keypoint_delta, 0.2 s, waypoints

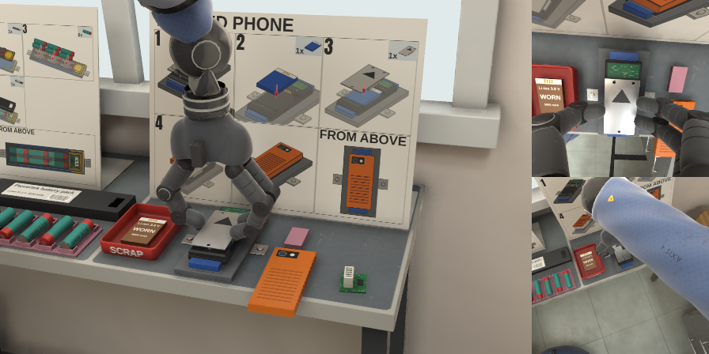R -87 499 802, 1 100 0, 95 -1 -31, 43, tips 0 -34 159, 15 32 160, -15 32 160. Camera 533, -2 46 89, 100 4 0

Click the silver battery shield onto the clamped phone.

R500503500514501495486501505t500505499i500497499m500497499
